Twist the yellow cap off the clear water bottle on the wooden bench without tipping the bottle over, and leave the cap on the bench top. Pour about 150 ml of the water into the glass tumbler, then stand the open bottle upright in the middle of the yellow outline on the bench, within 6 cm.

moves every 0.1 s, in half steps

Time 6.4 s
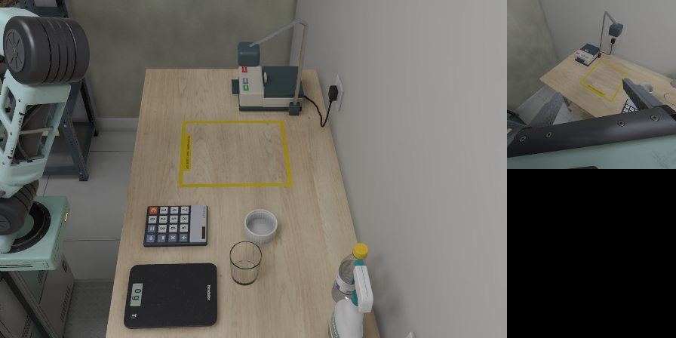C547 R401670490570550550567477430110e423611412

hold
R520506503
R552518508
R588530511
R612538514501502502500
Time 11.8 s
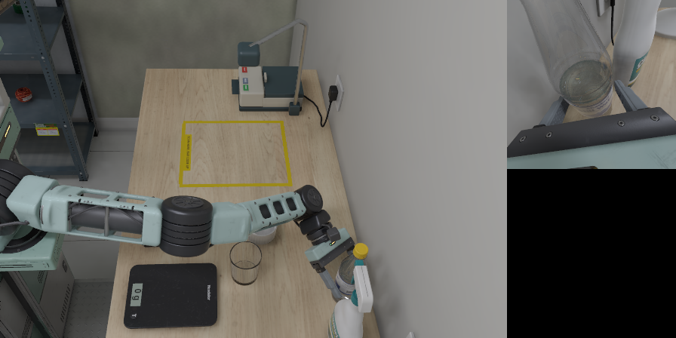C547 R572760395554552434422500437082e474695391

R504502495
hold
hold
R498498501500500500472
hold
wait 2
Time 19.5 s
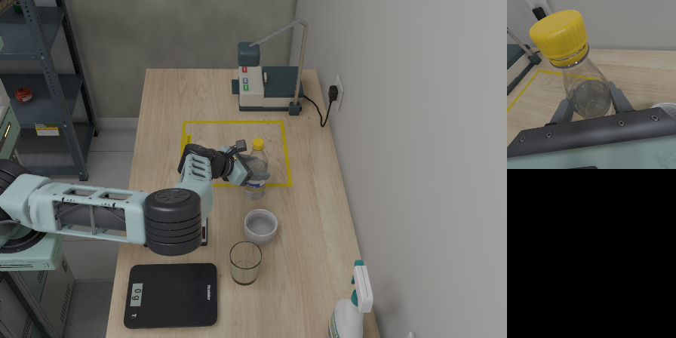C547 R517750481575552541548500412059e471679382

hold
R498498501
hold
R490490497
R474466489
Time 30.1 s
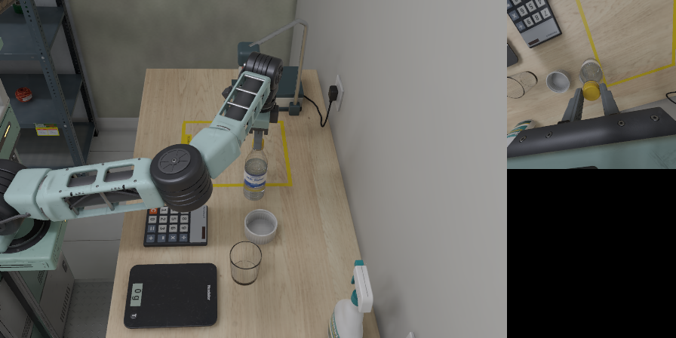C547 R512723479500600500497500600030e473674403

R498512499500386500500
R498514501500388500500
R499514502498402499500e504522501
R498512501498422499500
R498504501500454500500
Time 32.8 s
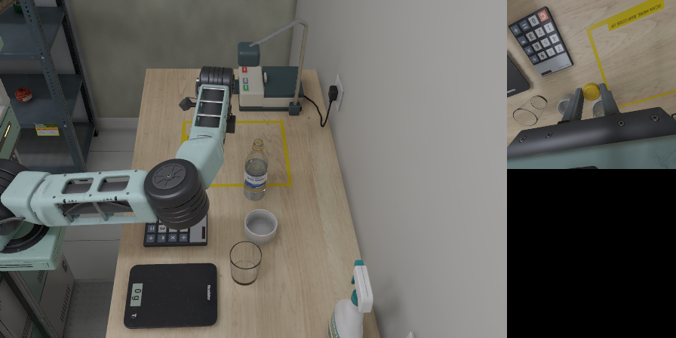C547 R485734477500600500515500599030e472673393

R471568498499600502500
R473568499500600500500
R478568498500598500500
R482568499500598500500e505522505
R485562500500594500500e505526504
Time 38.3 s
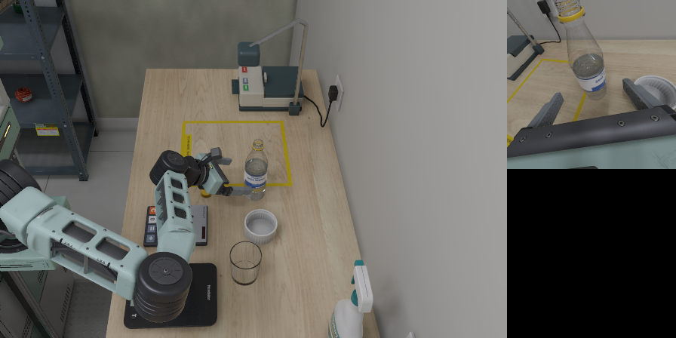C547 R502751473574552541549500413110e465708364

R541528526
R545532527500500500482
R543530524
R537526523500500500493
R530520519
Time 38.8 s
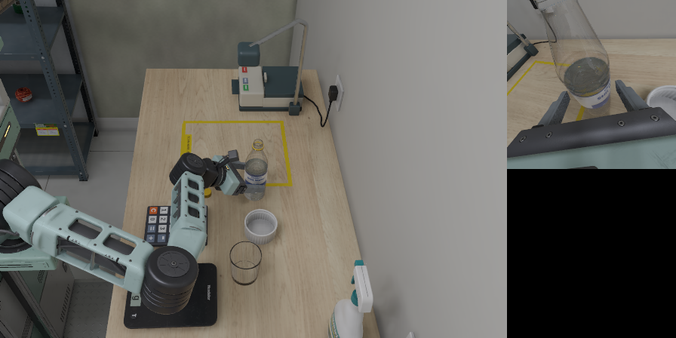C547 R513758479575552541548500412085e467712370

R524518517
R516512511
R511506507
hold
R499498502500500500497
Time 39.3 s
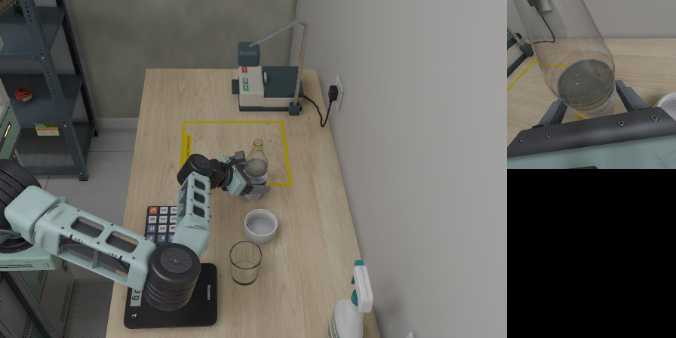C547 R516761481575552541548500413085e468714373

R498498501
hold
R498498501500500500469
hold
hold
hold
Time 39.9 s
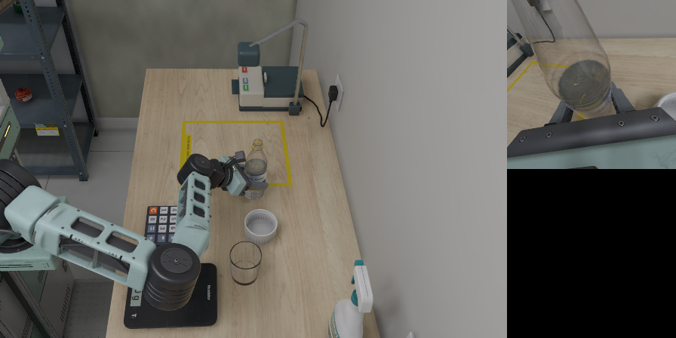C547 R516761481575552541548500412058e468714373

hold
R498486501
R498472501
R498458501
R496456499
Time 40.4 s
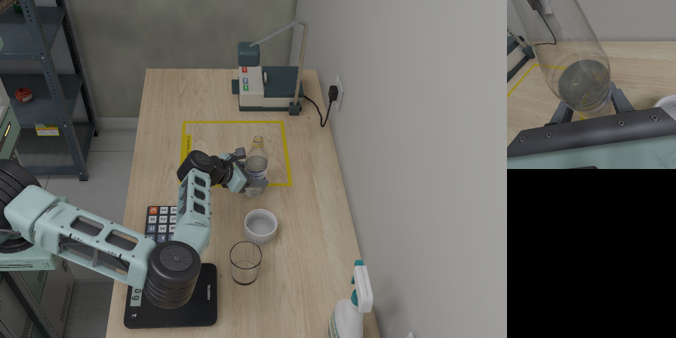C547 R516757481574553541548500413058e468711373

R498458499
R498466499
R498480501
hold
hold
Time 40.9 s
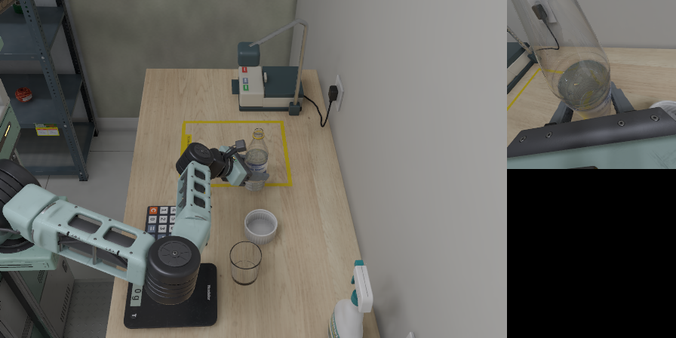C547 R516751481574553541548500412058e469707372

hold
R481486480501496498500
R463478461502492501500
R450472447511488505500
R450476449521486514500
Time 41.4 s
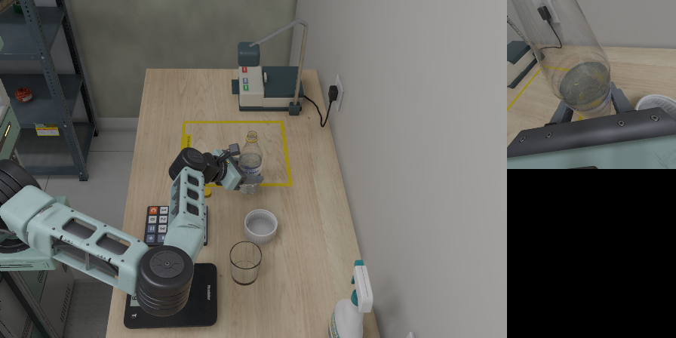C547 R510748475572552546552503415058e465705363

R452482454528486518500
R457486461532486521500
R458488466531488523500
R459486462531488523500
R459486462531488523500
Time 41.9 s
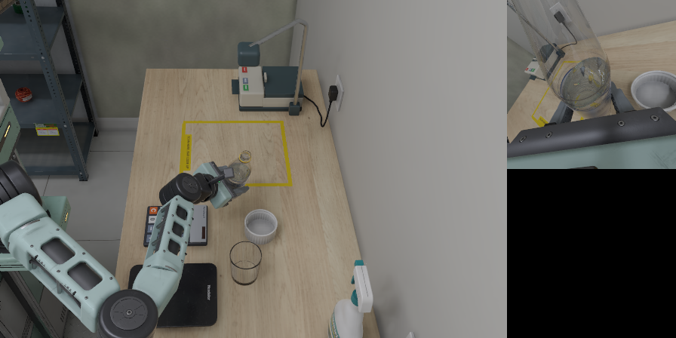C547 R500744464556549566558534426058e451708342

R457490461531488525500
R456492463528488526500
R458494464528488526500
R458494464528486526500
R460498464528488526500
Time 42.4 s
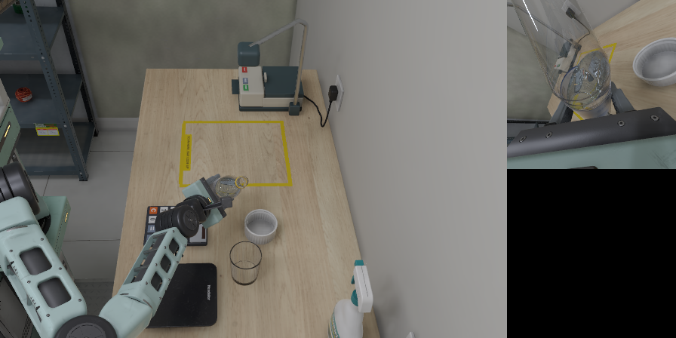C547 R490743455538541583554563444058e437702328

R462500465526490528500
R463504467526490528500
R467504468526492528500
R472506472524496525500
R477508479521498522500
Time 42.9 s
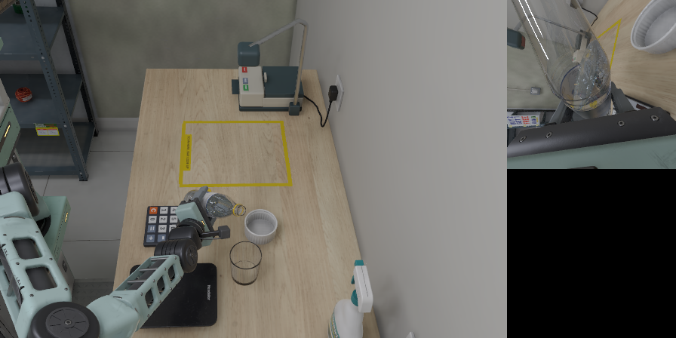C547 R482744446524528593540585464058e433685326

R478512482516498519500
R481514485511498513500
R485516488508500508500
R489510493
hold
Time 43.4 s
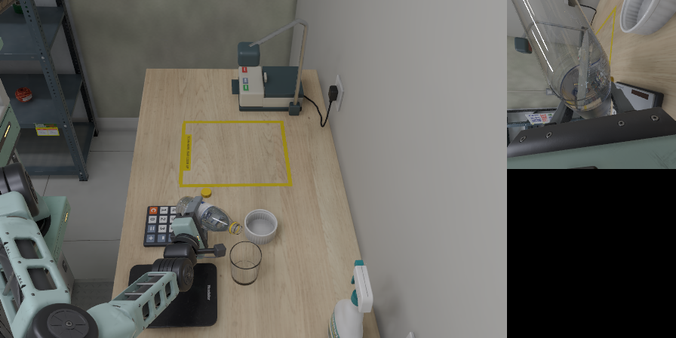C547 R478748442521521595530591473058e432686325

hold
hold
hold
R495496505509500511500
R492494508518500519500
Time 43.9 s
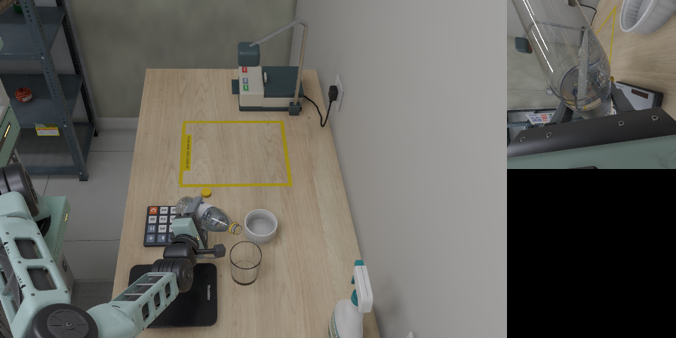C547 R478748442521520596528592475058e432686326

R489488509524500527500
R492482508522500525500
R495482505519500522500
R497484503515500514500
R497484503511500511500
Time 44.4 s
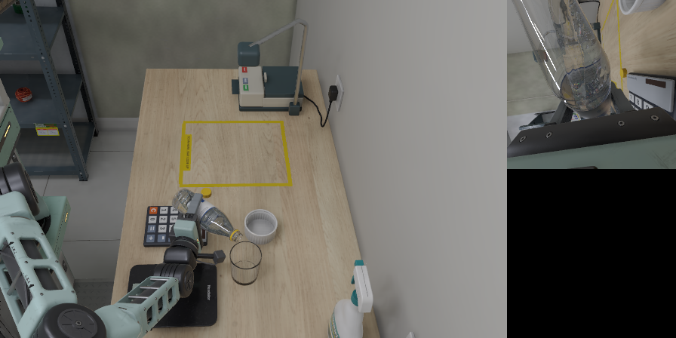C547 R476745443518507598510599491058e434688327

R497484503508500508500
R498486501505500505500
R498490501503500503500
hold
R498494501
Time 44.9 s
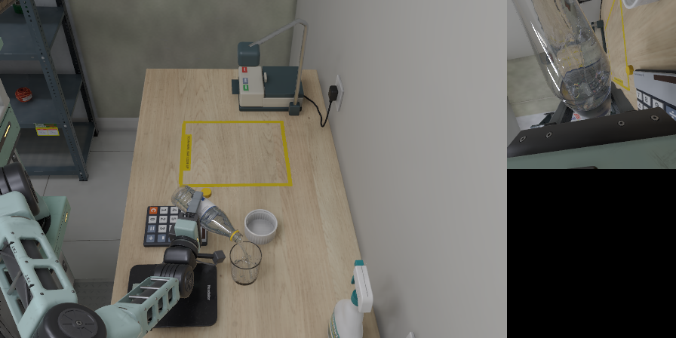C547 R476743443518503598504600496058e434688327

R498494501500500500500
R498494501501500502500
hold
R498496501
R498494501502500501500
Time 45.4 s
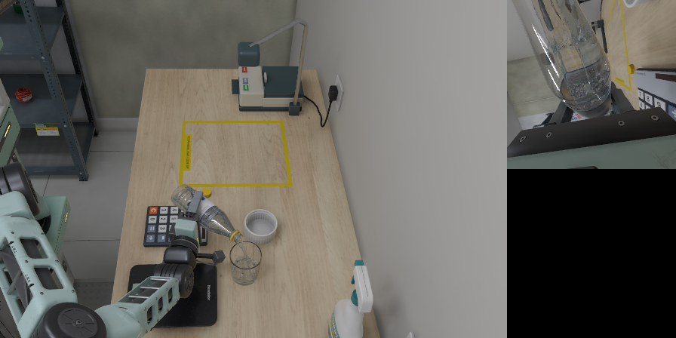C547 R476742443518502598503600497058e434688327

hold
R499494502
R499494502499500502500
R499494504501500502500
R497494503
